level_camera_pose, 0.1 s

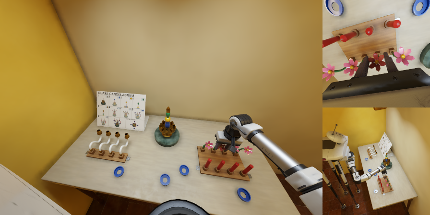R 344 561 343, 0 100 6, -99 -1 16, 42. Base. Camera 1485, 0 62 79, 100 0 0
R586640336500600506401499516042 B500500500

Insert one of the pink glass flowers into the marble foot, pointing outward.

R586637336500600506401499517037
